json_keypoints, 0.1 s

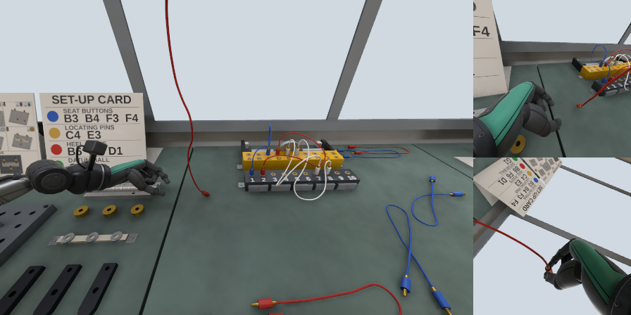R 577 72 527, 88 -34 -33, 36 93 -1, 4, tips 16 33 125, 16 59 126, 6 45 64, -10 42 57, -22 41 52. L 543 186 87, 0 -67 -74, -100 0 0, 17, tips 15 -25 124, 15 -70 125, 6 -43 74, -10 -40 66, -21 -39 59. Base. Camera 190 -4 431, 82 -4 -58, -4 -100 1
{"right": {"points": [471.7, 113.6, 567.4, 572.8, 61.5, 527.4, 581.3, 83.5, 527.2], "thumb": [15.6, 33.3, 124.7], "index": [15.8, 58.5, 125.7], "middle": [6.1, 45.3, 64.1], "ring": [-10.2, 42.3, 57.3], "little": [-21.6, 41.5, 51.9]}, "left": {"points": [543.4, 266.2, 175.5, 524.8, 185.6, 86.7, 561.8, 185.6, 86.6], "thumb": [14.7, -24.6, 124.4], "index": [14.8, -70.1, 125.1], "middle": [6.3, -43.1, 74.2], "ring": [-10.1, -40.3, 65.8], "little": [-21.5, -38.7, 59.4]}, "base": [0.0, 0.0, 0.000]}

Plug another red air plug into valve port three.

{"right": {"points": [472.0, 113.8, 564.0, 573.8, 63.3, 523.9, 581.0, 82.0, 523.8], "thumb": [16.2, 41.9, 122.4], "index": [16.5, 50.1, 124.0], "middle": [6.0, 45.2, 64.1], "ring": [-10.3, 42.2, 57.1], "little": [-21.2, 41.5, 52.0]}, "left": {"points": [543.4, 266.2, 175.5, 524.6, 185.6, 86.7, 562.0, 185.6, 86.6], "thumb": [14.6, -24.7, 124.4], "index": [14.8, -69.1, 124.9], "middle": [6.0, -43.8, 73.9], "ring": [-10.1, -40.4, 65.9], "little": [-20.8, -39.5, 58.5]}, "base": [0.1, 0.1, 0.000]}
